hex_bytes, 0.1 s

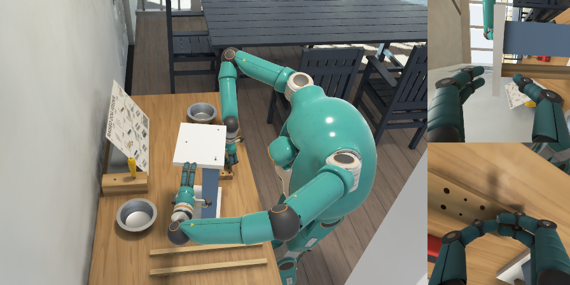R 106 1240 1189, -1 100 1, 59 1 -81, 0, tips 0 -9 129, 12 8 131, -12 5 130. L -44 915 824, 10 0 100, 0 100 0, 49, tips 0 33 145, 12 -33 147, -12 -32 147. Base. Camera 1283, 2 68 73, 100 -4 0

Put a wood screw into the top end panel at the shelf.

800800800800800800FFF8008008008008008008008008008008008008008008009D0800800800800800800800800800800800800
